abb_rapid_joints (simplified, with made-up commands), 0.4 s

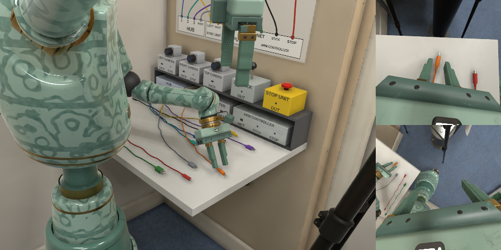R joints 141 64 -118 122 153 -115 92, 349 -298 451, 0 0 -100, 0 -100 0, 110. L joints 15 13 -31 90 58 -81 -15, 426 63 33, 22 -46 -86, -91 -42 0, 29. Torso joints 439. Base. Camera 205 -860 611, 11 90 -43, 99 -10 4
T_ROB_R: MoveAbsJ [140.9,64.3,-117.7,121.8,152.8,-115.1,91.6], v10, fine, tool0;
T_ROB_R: g_MoveTo 110.0;
T_ROB_L: MoveAbsJ [14.8,12.7,-30.8,89.8,58.2,-81.4,-14.6], v10, fine, tool0;
T_ROB_L: g_MoveTo 28.9;
Set_torso [439.2];
Set_base [0.0,0.0,0.0];

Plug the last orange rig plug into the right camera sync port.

T_ROB_L: MoveAbsJ [15.5,12.3,-31.0,87.4,58.3,-79.9,-16.6], v30, fine, tool0;
Set_base [0.1,0.0,0.0];
